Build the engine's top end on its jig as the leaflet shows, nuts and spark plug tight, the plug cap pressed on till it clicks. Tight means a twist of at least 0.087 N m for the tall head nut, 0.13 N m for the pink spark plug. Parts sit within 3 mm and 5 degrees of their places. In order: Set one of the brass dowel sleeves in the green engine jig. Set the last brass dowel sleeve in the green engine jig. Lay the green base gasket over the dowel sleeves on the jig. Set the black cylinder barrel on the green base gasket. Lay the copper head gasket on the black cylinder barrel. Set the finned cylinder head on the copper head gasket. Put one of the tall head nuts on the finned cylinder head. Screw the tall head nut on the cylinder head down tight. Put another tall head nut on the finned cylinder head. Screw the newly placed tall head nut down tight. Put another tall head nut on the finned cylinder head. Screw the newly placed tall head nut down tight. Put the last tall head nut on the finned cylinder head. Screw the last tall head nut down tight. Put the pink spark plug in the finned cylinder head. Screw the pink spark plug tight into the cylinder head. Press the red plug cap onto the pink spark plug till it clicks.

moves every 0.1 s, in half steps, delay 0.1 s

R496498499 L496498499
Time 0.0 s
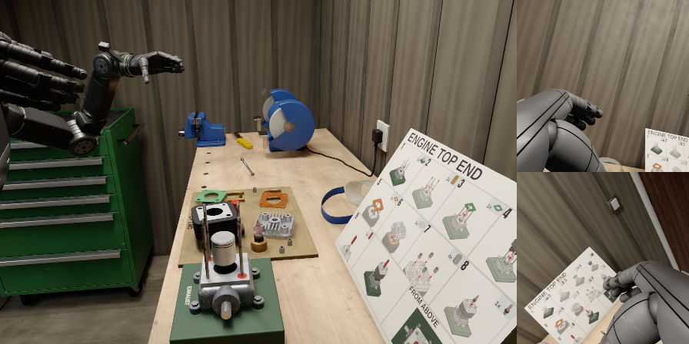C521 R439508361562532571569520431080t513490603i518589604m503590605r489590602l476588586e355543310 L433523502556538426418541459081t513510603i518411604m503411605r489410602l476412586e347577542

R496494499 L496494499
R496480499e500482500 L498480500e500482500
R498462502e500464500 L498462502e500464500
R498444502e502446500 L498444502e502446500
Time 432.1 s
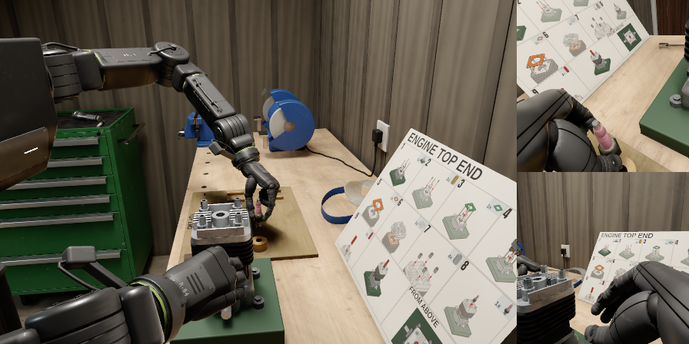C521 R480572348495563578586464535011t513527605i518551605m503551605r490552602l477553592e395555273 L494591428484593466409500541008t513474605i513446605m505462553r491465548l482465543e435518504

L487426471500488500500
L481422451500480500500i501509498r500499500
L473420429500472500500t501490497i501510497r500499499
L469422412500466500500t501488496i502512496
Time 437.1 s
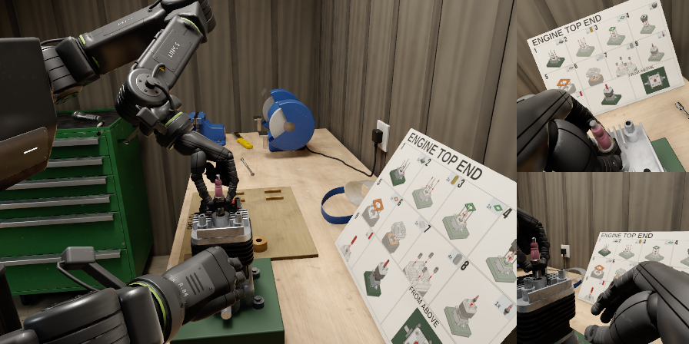C521 R480572347495563578586464535011t513527605i518551605m503551605r490552602l477553592e395555273 L480563384511593466404502474008t513475604i513446605m506462553r491464547l482465543e461490459

L498514502502500500500
L498512502
hold
hold
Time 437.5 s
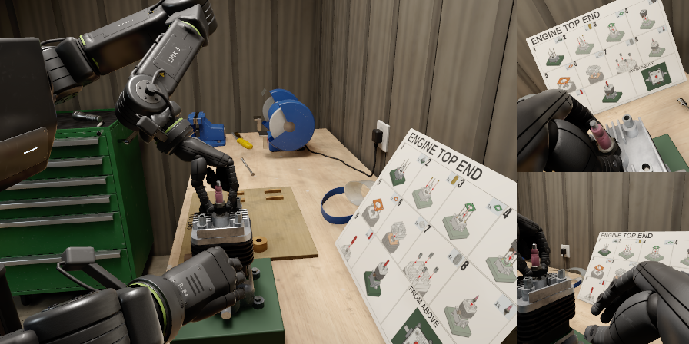C521 R480572347495563578586464535011t513527605i518551605m503551605r490552602l477553592e395555273 L480566384511594468404502474008t513475604i513446605m506462553r491464547l482465543e461491458

hold
L502500502500546500500e486502550
L504500503500592500500
L504502503500630500500i501508498r500500501l500500501e461522621
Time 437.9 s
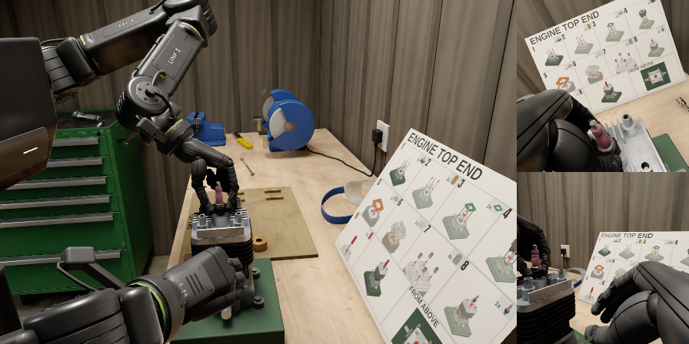C521 R480572347495562578586464535011t513527605i518551605m503551605r490552602l477553592e395555273 L480566384507594467401502485008t513475604i513446605m506462553r491464547l482465543e460491464

L503502505500638500500t502491498i501509497e464518597
L504500503498616500500t501490498i501511497r500499500
L502498500496588499500t500489497i502514496r500500499l500499499
L500498498496564499500t498489496i502516495e491452476
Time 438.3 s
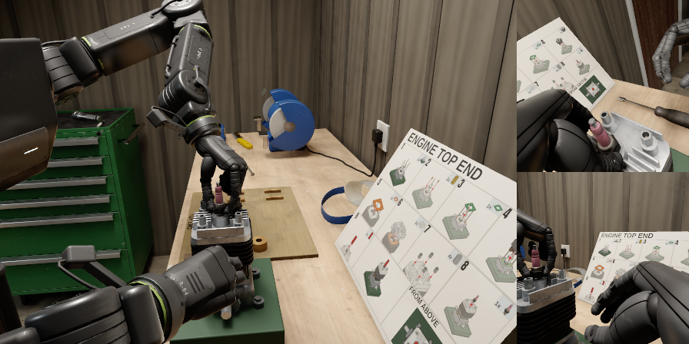C521 R480572348495563578586464535011t513527605i518551605m503551605r490552602l477553592e395555273 L480566384483594472416501554007t515473604i513445605m506462553r491464548l481465544e455491475

L502498498498552500500t498487496i503517494m500500499e498472477
L502498498498548498500
L503498496498552498500t500487496
L502500498500576500500t500485495e529646536
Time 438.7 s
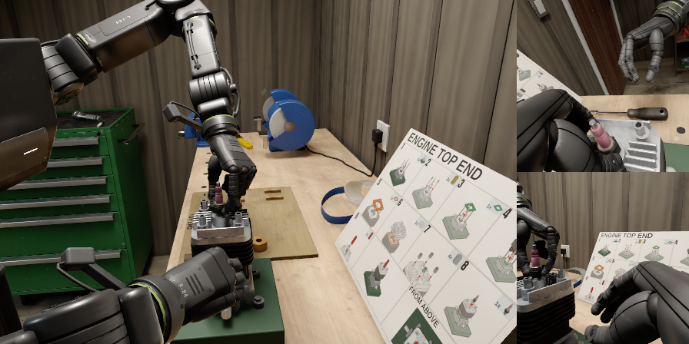C521 R480572347495562578586464535011t513527605i518551605m503551605r490552602l477553592e395555273 L480566384475594478436502577007t514474604i513447604m506462552r492464547l481464542e455492475

L502500498500602502500
L500500498498624502500
L499500496495634503500e548588416
L497498495495608503500
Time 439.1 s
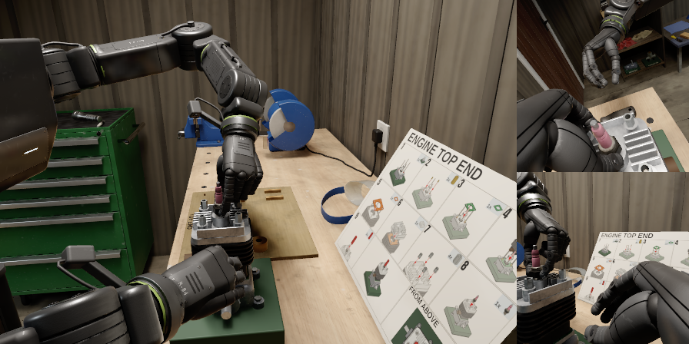C521 R480572347495563578587464535011t513527605i518551605m503551605r490552602l477553592e395555273 L481566384467594495488500599007t515474604i513446604m506462552r492464547l481464542e462513472

hold
L498498502498526500500
hold
L498498502t497490497i502511497
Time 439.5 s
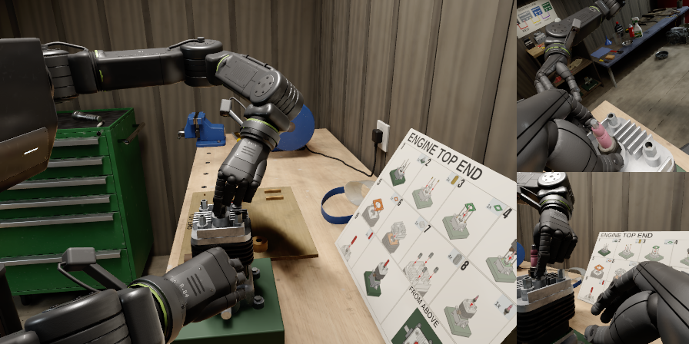C521 R480572347495563578586464535011t513527605i518551605m503551605r490552602l477553592e395555273 L481566383466594506525503597007t515474604i513446605m506462552r492464547l481464542e465516465

Lt498489496i502512496
Lt499493498i501508498
L498500502500496500500t501499500i500502500
L498500502500494500500t501500500i500499500
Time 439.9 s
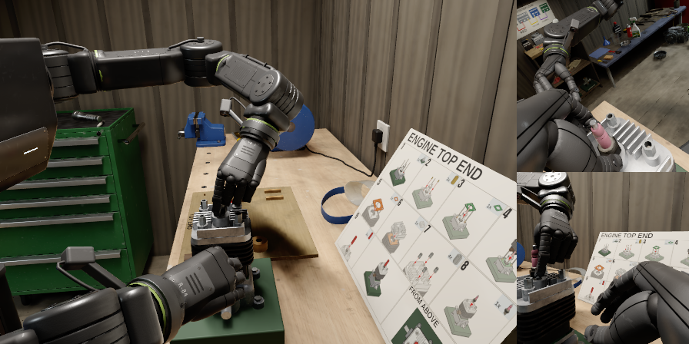C521 R480572347495563578586464535011t513527605i518551605m503551605r490552602l477553592e395555273 L480566383466594506525503597008t514475604i513446605m506462552r492464547l481464542e465516465

L500500502500494500500t500501500i500499500
L499500504500482500500t500501500i500498500
L499500506500452500500t500502500i500498500
L496500507500418498500t500502500i500498500e470468569
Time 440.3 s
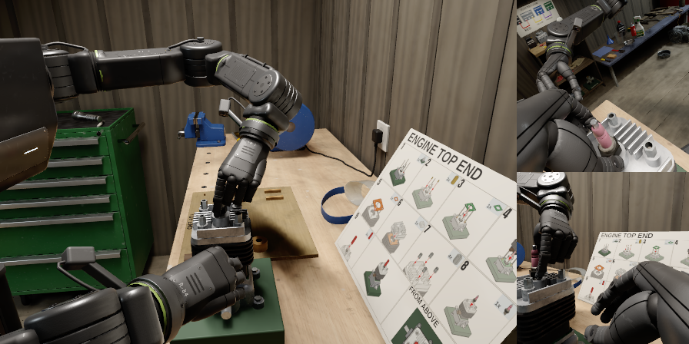C521 R480572347495562578586464535011t513527605i518551605m503551605r490552602l477553592e395555273 L481566383466594504519502598011t514476605i513444605m506462552r492464547l481464542e464516468

L496498509500394498500i500499500e460444578
L494498509500382498500t500503500m500501504r500502502l500500501e460412557
L495496507498392500500t499502500m500501506r500503503l501502503e464392525
L493496505496408501500t499502500e471392502
